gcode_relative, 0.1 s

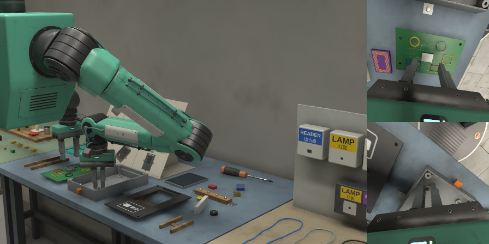R 290 -42 38, 1 -1 -100, -70 71 -1, 13. L 348 215 77, 0 1 -100, -100 0 0, 48. Base. Camera -654 -1344 638, 70 68 -23, 70 -72 0

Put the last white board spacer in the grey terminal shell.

T1 G91 G1 X0.0 Y0.0 Z0.0 A0.0 B0.0 C0.0 S0.0
T2 G91 G1 X1.0 Y-0.4 Z-0.8
